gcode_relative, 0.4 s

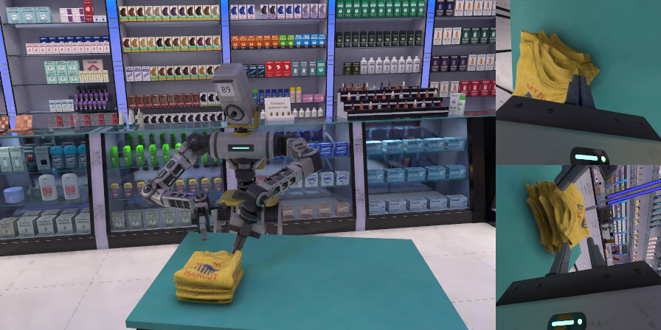R 504 -76 116, 94 27 -21, 22 0 97, 32. L 575 58 88, 8 -36 -93, -20 91 -36, 2. Base. Camera 1729 302 679, -96 -16 -24, -16 99 -3

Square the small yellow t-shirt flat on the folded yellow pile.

T2 G91 G1 X-5.4 Y0.1 Z2.0 A-0.4 B-0.1 C7.2 S0.0
